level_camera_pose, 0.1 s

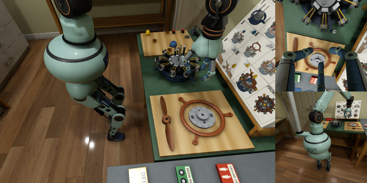R 213 394 449, 0 100 3, 98 1 -22, 51, tips 0 -33 146, 29 17 147, -29 17 147. Base. Camera 1342, -3 74 67, 100 4 0
R553599362500600503598501478051t500500500i500500500m500500500 B500500500

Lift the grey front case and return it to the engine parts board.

R556604349500600502598501480051m499500500
